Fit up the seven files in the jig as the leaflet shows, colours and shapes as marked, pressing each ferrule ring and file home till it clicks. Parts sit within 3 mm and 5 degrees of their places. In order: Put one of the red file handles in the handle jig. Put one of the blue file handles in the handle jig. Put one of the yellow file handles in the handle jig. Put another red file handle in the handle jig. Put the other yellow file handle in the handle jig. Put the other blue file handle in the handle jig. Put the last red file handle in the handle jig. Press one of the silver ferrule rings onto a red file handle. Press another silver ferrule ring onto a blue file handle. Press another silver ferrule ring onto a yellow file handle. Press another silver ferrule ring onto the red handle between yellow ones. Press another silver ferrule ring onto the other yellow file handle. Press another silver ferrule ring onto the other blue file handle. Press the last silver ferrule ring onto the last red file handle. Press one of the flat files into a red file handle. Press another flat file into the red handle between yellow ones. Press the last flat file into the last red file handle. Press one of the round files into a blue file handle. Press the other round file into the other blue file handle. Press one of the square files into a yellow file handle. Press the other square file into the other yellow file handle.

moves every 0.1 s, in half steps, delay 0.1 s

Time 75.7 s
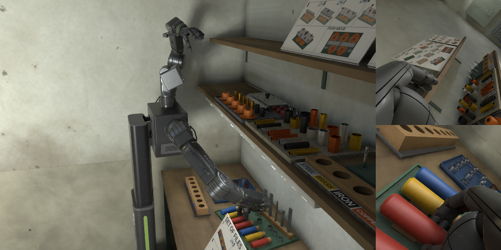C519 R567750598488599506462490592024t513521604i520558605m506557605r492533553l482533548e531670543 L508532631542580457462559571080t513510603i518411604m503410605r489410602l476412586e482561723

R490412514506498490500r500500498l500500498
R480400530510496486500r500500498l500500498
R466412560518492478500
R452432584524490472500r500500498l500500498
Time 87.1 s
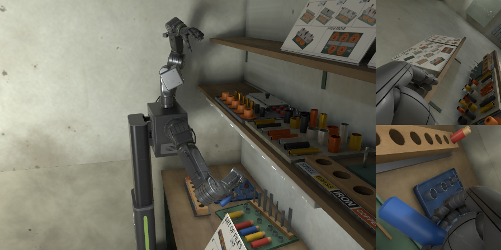C519 R553733626527596512455502589024t512520604i520557605m506556605r492534550l482533545e519674538 L508532631542580457462559571080t513510603i518411604m503410605r489410602l476412586e482561723

R436476572528484462500
R432480576528484462500
R430480580528484460500
R426482582528486460500t503518495r500501499l500501499
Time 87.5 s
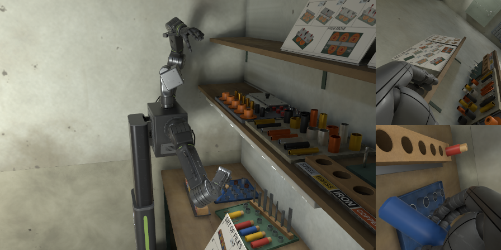C519 R544728637545585529447499585024t512520604i520557605m506557605r492535548l482534544e514678538 L508532631542580457462559571080t513510603i518411604m503410605r489410602l476412586e482561723

R422482586528488460500
R418482588528490460500
R412484592528492460500
R408484594528494460500e386560564
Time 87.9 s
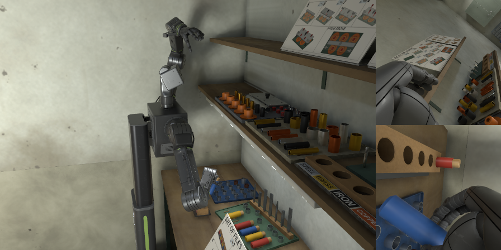C519 R533725652559567545440499580024t513520604i520557605m506556605r492536548l482535543e503687544 L508532631542580457462559571080t513510603i518411604m503410605r489410602l476412586e482561723

R404484598530498460500
R402486598530500460500
R402490598530502460500
R404498594530502462500
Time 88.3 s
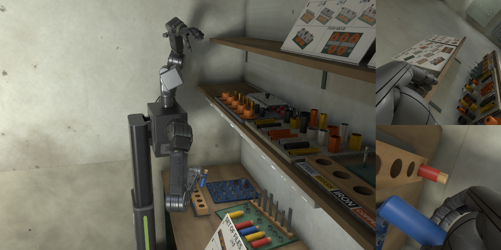C519 R518722668571543555439500579024t514520604i520557605m506556605r492536547l482535543e483696555 L508532631542580457462559571080t513510603i518411604m503410605r489410602l476412586e482561723

R418512580528502464500
R436528560524500468500
R460532538518500476500
R480524518510498486500
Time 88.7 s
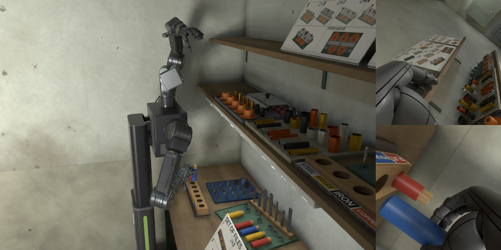C519 R504723682579518559440500580024t514520604i520557605m506556605r492536547l482535543e466699568 L507532632542580457462559571080t513510603i518411604m503410605r489410602l476412586e482561723

hold
R498504500
hold
hold
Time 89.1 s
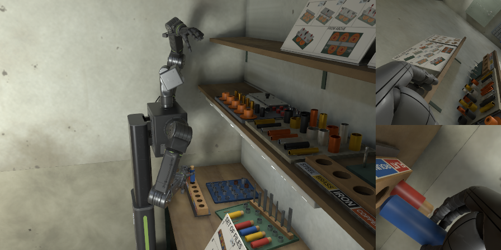C519 R502725685579510560439500580024t514520604i520557605m506556605r492536547l482535543e465699571 L508532632542580457462559571080t513510603i518411604m503410605r489410602l476412586e482561723

hold
Rt501519495m499493498r500501499
R500498498
hold
hold
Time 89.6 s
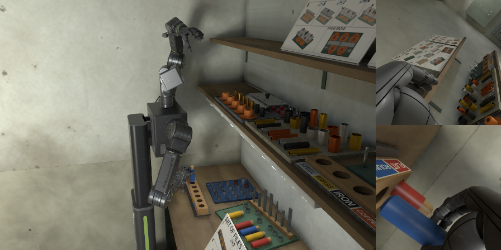C519 R502725685579510560439500579024t513520604i520557605m505557605r492536547l482535543e465699571 L508532632542580457462559571080t513510603i518411604m503410605r489410602l476412586e482561723

R500500498
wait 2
R500506500
R498514500498500502500
R498526500
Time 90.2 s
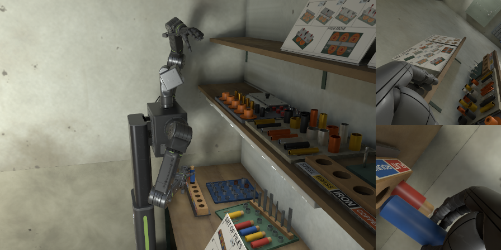C519 R502726685579510560439500579024t513520604i520557605m505557605r492537547l482535543e465699570 L508532632542580457462559571080t513510603i518411604m503410605r489410602l476412586e482561723

R498536500
R500544500
R500546500
R500540500
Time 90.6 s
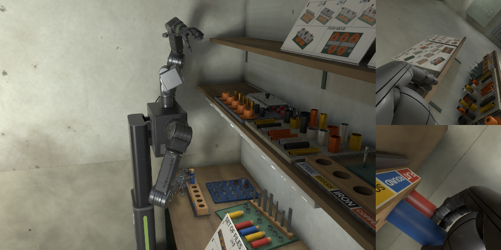C519 R502732685579511560439500579024t513520604i520557605m505557605r492537547l482535543e465700572 L508532632542580457462559571080t513510603i518411604m503410605r489410602l476412586e482561723

R500532498
hold
R498508500
R498502500
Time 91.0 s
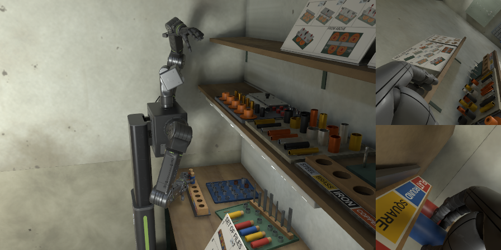C519 R502737685579511560439500579024t513520604i520557605m505557605r492537547l482535543e466700573 L508532632542580457462559571080t513510603i518411604m503410605r489410602l476412586e482561723

hold
hold
Rt501514497i498492498m500494498
R498498498t500505499i499497499m500498499
Rt500499500i500501500m500501500
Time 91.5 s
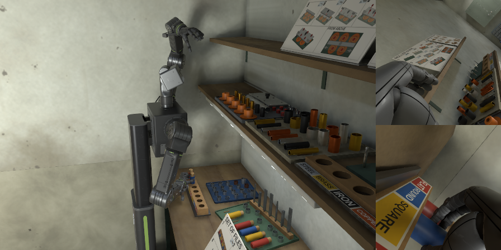C519 R502737685579512560439501579024t513519604i520557605m505557605r492537547l482535543e466700574 L508532632542580457462559571080t513510603i518411604m503410605r489410602l476412586e482561723

R496494498t500499500i501501500m500502500
R494482496498500502500t500499500i501502500m500502500
R490462492496502504500t500498500i500502500m500502500
R486434488494502508500t500495500i500506500m500506500r500499501l500499501
